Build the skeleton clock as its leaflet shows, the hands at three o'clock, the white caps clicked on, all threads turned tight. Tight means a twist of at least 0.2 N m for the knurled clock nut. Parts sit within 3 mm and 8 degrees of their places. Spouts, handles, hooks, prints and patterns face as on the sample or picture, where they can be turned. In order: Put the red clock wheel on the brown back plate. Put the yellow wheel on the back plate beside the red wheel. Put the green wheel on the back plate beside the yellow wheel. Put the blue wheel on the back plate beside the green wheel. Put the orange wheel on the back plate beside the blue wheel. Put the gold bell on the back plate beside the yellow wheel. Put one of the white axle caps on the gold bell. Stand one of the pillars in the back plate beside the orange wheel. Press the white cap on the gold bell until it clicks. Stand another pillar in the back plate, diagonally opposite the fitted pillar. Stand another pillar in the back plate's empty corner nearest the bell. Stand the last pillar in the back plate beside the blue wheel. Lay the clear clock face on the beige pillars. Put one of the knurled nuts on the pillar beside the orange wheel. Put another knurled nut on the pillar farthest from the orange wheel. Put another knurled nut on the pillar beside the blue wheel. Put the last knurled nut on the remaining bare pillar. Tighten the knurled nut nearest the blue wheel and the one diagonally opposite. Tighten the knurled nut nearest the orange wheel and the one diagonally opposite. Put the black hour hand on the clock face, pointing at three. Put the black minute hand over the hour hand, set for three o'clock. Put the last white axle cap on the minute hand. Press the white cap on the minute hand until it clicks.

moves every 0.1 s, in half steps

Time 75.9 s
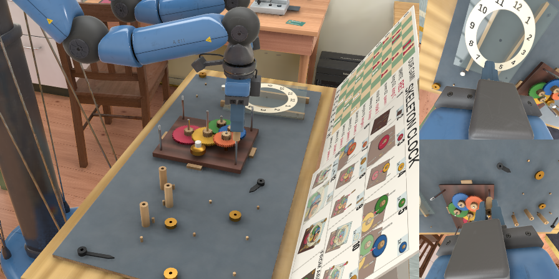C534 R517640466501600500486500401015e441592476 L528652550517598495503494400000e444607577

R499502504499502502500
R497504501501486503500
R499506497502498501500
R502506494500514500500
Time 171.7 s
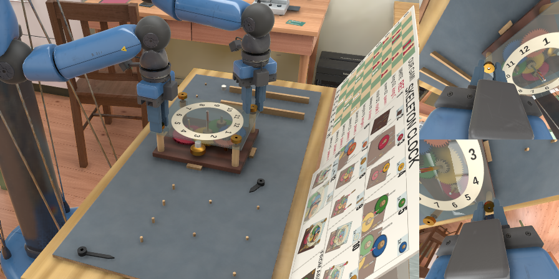C534 R471650480500600500454500411023e396607482 L528650502500600500403500475024e466585550

R504504501500600500500 L502504501500608500500
R504504501500602500500 L502504501500608500500
R504504501500602500500 L502504501500608500500
R504504501500600500500 L502504501500608500500
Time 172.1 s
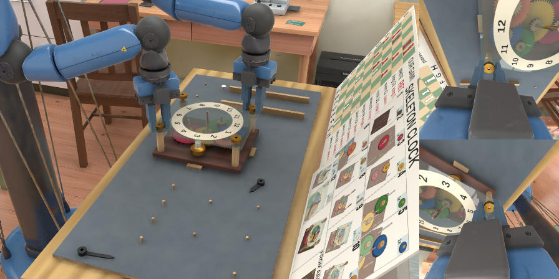C534 R471650480500600500405500469023e396607482 L528650502500600500416500555024e466585550

R504504501500600500500 L502504501500608500500
R504504501500602500500 L502504501500610500500
R504504501500602500500 L502504501500608500500
R504504501500602500500 L502504501500608500500
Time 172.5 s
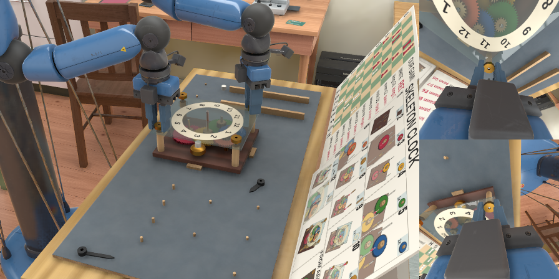C534 R471650480500600500411500545023e396607482 L528650502500600500485500599024e466585550

R504504501500600500500 L502504501500608500500
R504504501500600500500 L502504501500602500500
R504504501500602500500 L502504501500562500500
R504504501500594500500 L502504501502520501500
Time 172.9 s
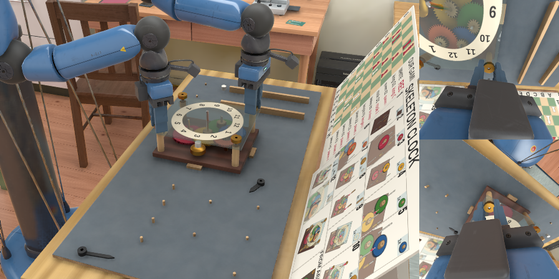C534 R471650480500600500467500595023e396607482 L528650502501600500542500591024e466585550

R504504501500558500500
hold
hold
hold
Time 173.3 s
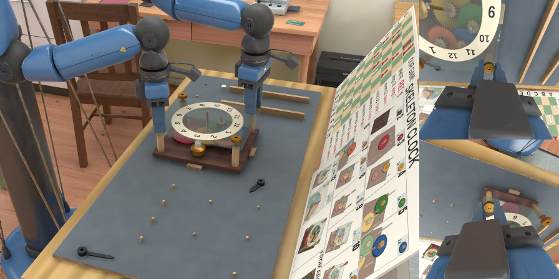C534 R471650480500600500483500599023e395607482 L528650502501600500543500590024e466585550

R504504501500492500510 L502504501499492502510
R504504501500478500509 L502504501499478502508
R504504501500446500500 L502504501500442500500
R504504501500416500500 L502504501500408500500
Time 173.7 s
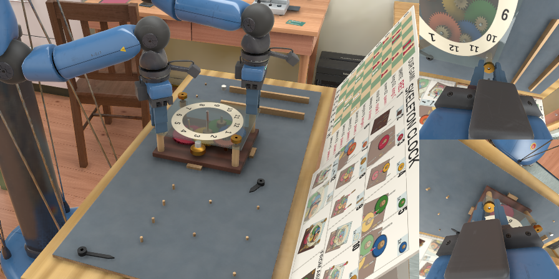C534 R472650480500600500455500589031e395607482 L528650502500600500513500599030e466585550

R504504501500402500500 L502504501500394500500
R502502501500398500500 L504502501500392500500
R501502503500400500500 L504504501499392502500
R503504503500400500500 L504504501499390502500
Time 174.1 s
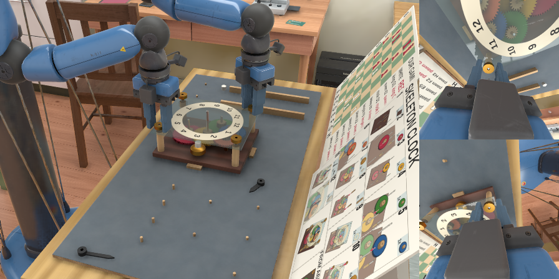C534 R471650480500600500405500533032e395607482 L528650502500600500435500576032e466585550

R504504501500398500500 L504504501500392500500
R504502501500398500500 L504504499500392500500
R502502501500400500500 L504504499500392500500
R504504501500400500500 L504504501500392500500
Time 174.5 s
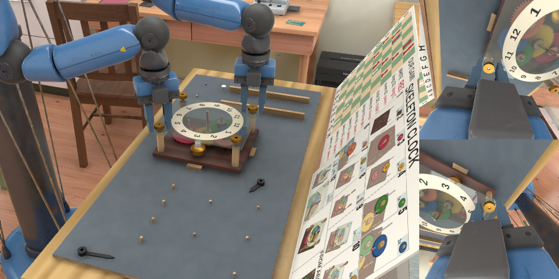C534 R471650480500600501410500456032e395607482 L528650502500600500400500503032e466584550

R504504501500400500500 L504504501500392500500
R504502501498398499500 L504504501499392502500
R502502501498398499500 L504504501499392502500
R502504501499400502500 L502504501500392500500
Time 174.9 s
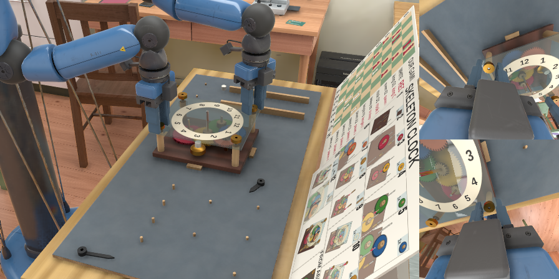C534 R471650480500600500467500406032e395607482 L528650502500600500431500428032e466584550

R504504501499400502500 L502504501500392500500
R504502501500398500500 L504504501500392500500
R504502501500400500500 L504504501500392500500
R504504501500400500500 L504504501499392502500
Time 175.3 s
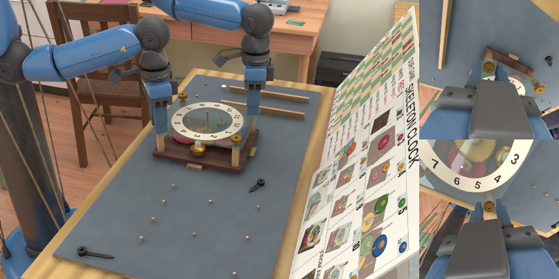C534 R472650480500600500542500409032e396607482 L528650502500600500507500400032e466585550

R503504503500400500500 L504504501499392502500
R501504503500400500500 L504502499500392500500
R502504501500398500500 L503504499500392500500
R504502501498398499500 L502504501500392500500
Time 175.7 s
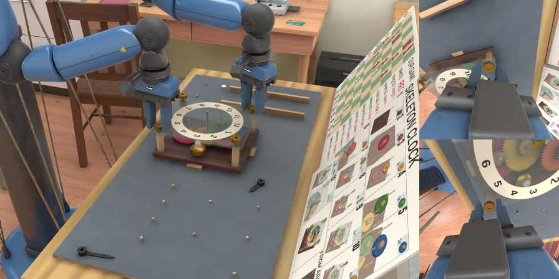C534 R471650480500600500594500465032e395607482 L528650501500600500579500438032e466584550

R504502501498400499500 L504504501500394500500
R504504501500400500500 L504504501500392500500
R504504501500400500500 L504504501500392500500
R504502501500398500500 L504504501500392500500
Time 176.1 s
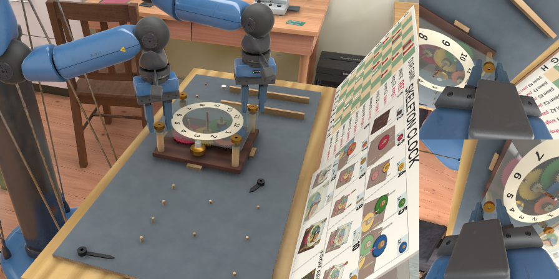C534 R472650480501600500591499541032e395607482 L528650502500600500599500517032e466584550

R502502501500398500500 L504504501500392500500
R504502501500400500500 L502504501500400500500
R503504503500400500500 L502504501500438500500
R503504503500406500500 L504504501500480500500
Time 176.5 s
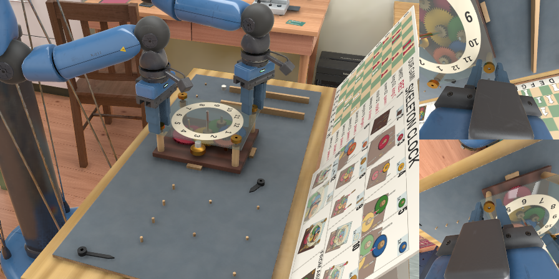C534 R471650480500600501537499593032e395607482 L528650502500600500573500568032e466585550

R502504501500442500500
R504502501500480500500
R504502501
hold
R502504501500502500468 L502504501500500500468
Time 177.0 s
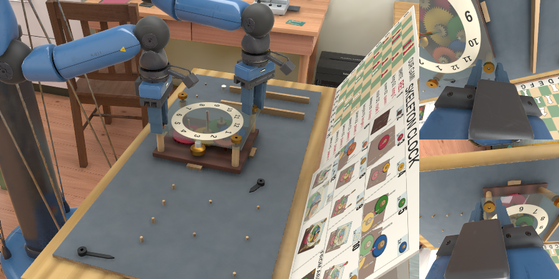C534 R472650480500600501520499598032e395607482 L528650502500600500573500568032e466585550

R502504501500508500500 L502504501500508500500
R504504501500520500500 L504504501499522502500
R504502501499554502500 L504504499499556502500
R504504501499586502500 L504504499500590500500
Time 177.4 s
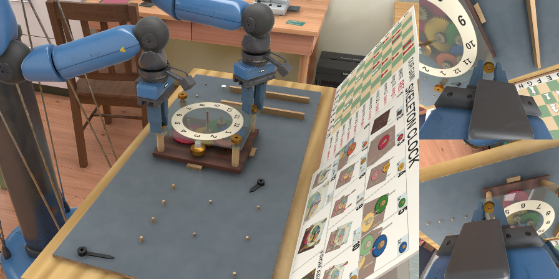C534 R471650480500600501540499591024e395607482 L528650502500600500586500551024e466584550

R504504501500598500500 L502504501500604500500
R504502501500600500500 L502504501500608500500
R504502501500600500500 L502504501500608500500
R504504501500602500500 L502504501500608500500
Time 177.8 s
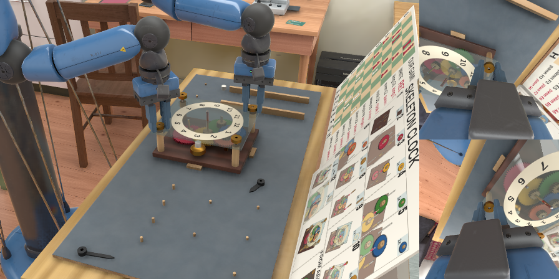C534 R471650480500600500592500538023e395607482 L528650502500600500596500472024e466585550

R504502501500602500500 L502504501500608500500
R504502501500600500500 L502504501499608502500
R504502501500600500500 L502504501499608502500
R504504501500602500500 L502504501500608500500
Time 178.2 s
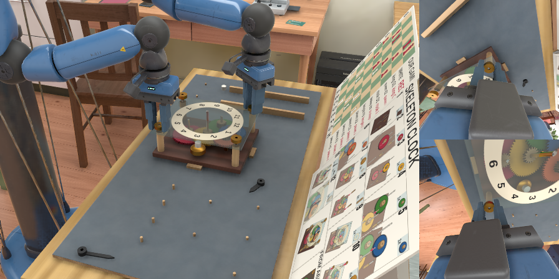C534 R471650480500600500592500462023e395607482 L528650502500600500544500410024e466585550

R504504501500602500500 L502504501500608500500
R504504501500600500500 L502504501500608500500
R504504501500600500500 L502504501499610502500
R504504501500602500500 L502504501501610503500
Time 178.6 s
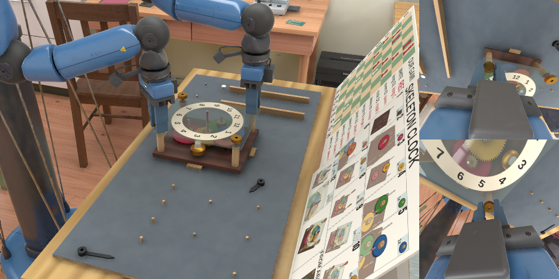C534 R471650480500600500539500408023e395607482 L528650502500600500462500407024e466584550

R504504501502602501500 L502504501500608500500
R504504501502600501500 L502504501500608500500
R504502501500600500500 L502504501500608500500
R504502501500602500500 L502504501500608500500
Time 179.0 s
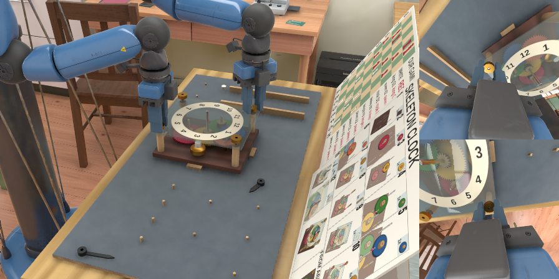C534 R471650480500600500463500407023e396607482 L528650502500600500406500465024e466584550

R504502501500602500500 L502504501500608500500
R504502501500600500500 L502504501500608500500
R504502501500600500500 L504504501500608500500
R504502501500600500500 L504504501500608500500
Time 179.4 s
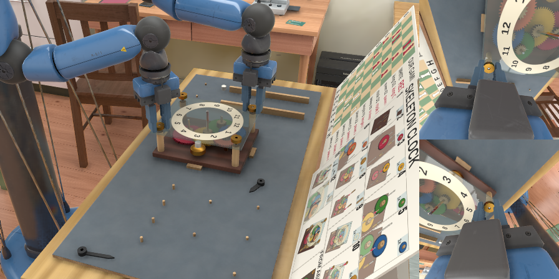C534 R471650480500600500409500460023e396607482 L528650502500600500411500546024e466584550

R504502501500602500500 L504504501500608500500
R504502501500602500500 L504504501500608500500
R504502501500602500500 L504504501500608500500
R504504501500600500500 L504504501500608500500
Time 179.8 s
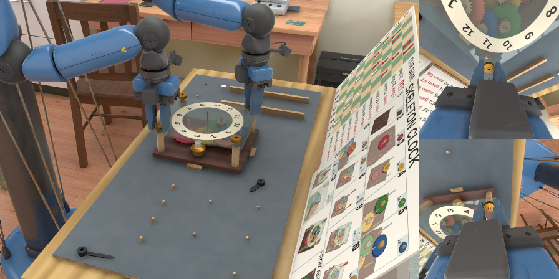C534 R471650480500600500407500536023e396607482 L528650502500600500475500597024e466584550

R504502501500600500500 L504504501500608500500
R504502501500602500500 L504504501500602500500
R504502501500602500500 L504504501500562500500
R504502501500594500500 L504504501500520500500
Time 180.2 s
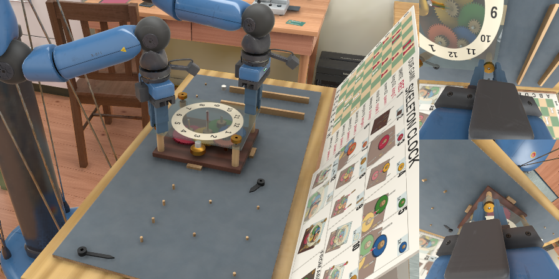C534 R471650480500600500459500591023e396607482 L528650502500600500541500591024e466584550

R504502501500558500500
hold
L504504501500500500500
hold
R504502501500498500510 L504504501500500500510
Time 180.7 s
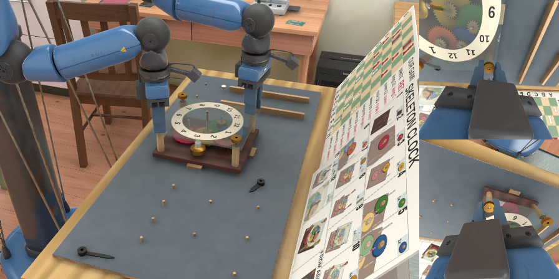C534 R471650480500600500483500599023e396607482 L528650502500600500542500591024e466584550

R504502501500492500509 L504504501500492500508
R504502501500480500500 L504504501500478500500
R504502501500448500500 L504504501500444500500
R501504503500416500500 L504504501500410500500
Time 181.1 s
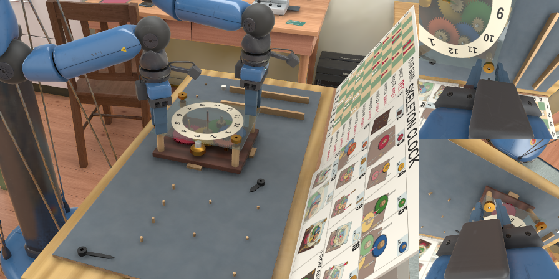C534 R472650480500600500463500593032e396607482 L528650502500600500521500598032e466584550

R501504503500402500500 L503504499500396500500
R502504501500398500500 L503504499500392500500
R504504501500398500500 L502504501500392500500
R504504501500400500500 L504504501500392500500
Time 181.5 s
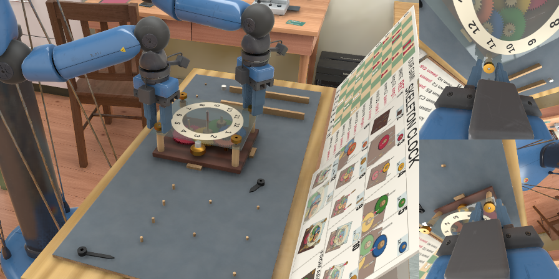C534 R471650480500600500409500541032e395607482 L528650502500600500443500582032e466585550

R504502501500400500500 L504504501500392500500
R504502501499400502500 L504504501500392500500
R504504501499398502500 L502504501499392502500
R501504503500398500500 L502504501499392502500
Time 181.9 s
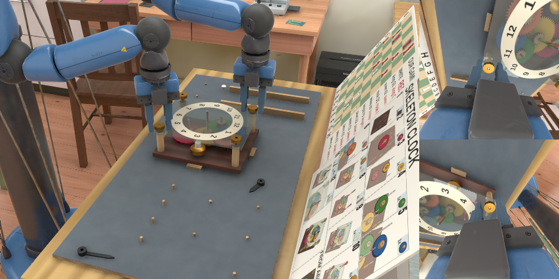C534 R472650480500600500406500465032e396607482 L528650502500600500401500513032e466585550

R501502503500400500500 L504504501500392500500
R504502501500400500500 L504504501500392500500
R504504501500398500500 L504504501500392500500
R504504501500398500500 L504504501500392500500
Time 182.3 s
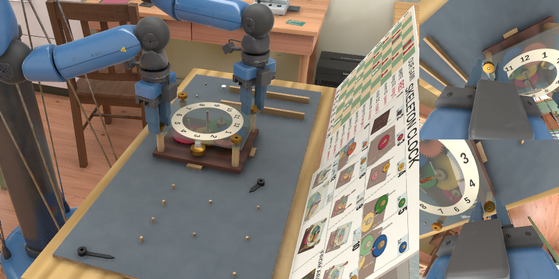C534 R471650480500600500458500409032e396607482 L528650502500600500424500435032e466585550

R504504501500400500500 L504504499499392502500
R504502501500400500500 L503504499499392502500
R502502501500400500500 L504504501500392500500
R502502501498400499500 L504504501500392500500
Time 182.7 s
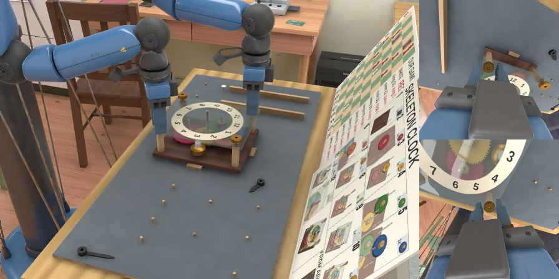C534 R471650480500600500533500406032e395607482 L528650502500600500496500400032e466584550

R502504501498398499500 L504504501500392500500
R504504501499398502500 L504504501500392500500
R504504501499400502500 L502504501500392500500
R504502501500400500500 L502504501500392500500
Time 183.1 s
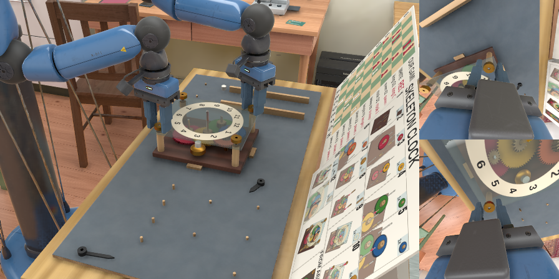C534 R471650480500600500590500456032e396607482 L528650502500600500572500430032e466585550

R504502501500398500500 L504504501500392500500
R504504501500398500500 L504504501500392500500
R503504503500400500500 L504504501500392500500
R501504503500400500500 L504504499500392500500
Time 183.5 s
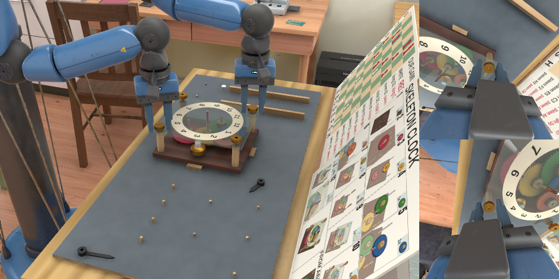C534 R472650480500600500595500532032e396607482 L528650502500600500600500506032e466584550

R502502501500400500500 L504504499498392499500
R504502501500400500500 L502504501498400499500
R504502501500398500500 L501504503500438500500
R504504501500406500500 L504504501
